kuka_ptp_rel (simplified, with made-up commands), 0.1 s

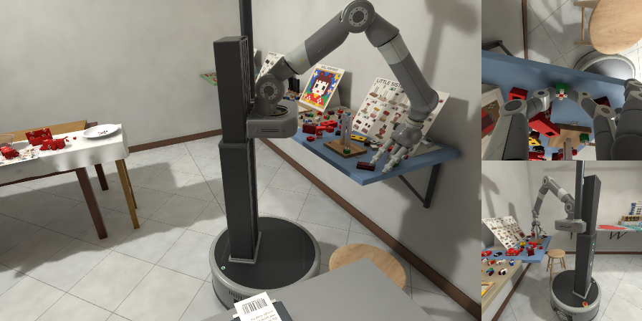R joints 7 45 2 100 -3 54 111, 576 1 810, -16 18 -97, -75 -66 0, 17, tips 0 -22 175, 30 115 165, 0 18 177, -30 115 164. Torso joints 744. Base. Camera 182 -1232 1427, -19 87 -45, 98 18 -7

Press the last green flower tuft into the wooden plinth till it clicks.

GRIP(2.5)
SET_index({index_x 0.0, index_y -2.6, index_z 0.8})
SET_ring({ring_x 0.0, ring_y -2.5, ring_z 0.8})
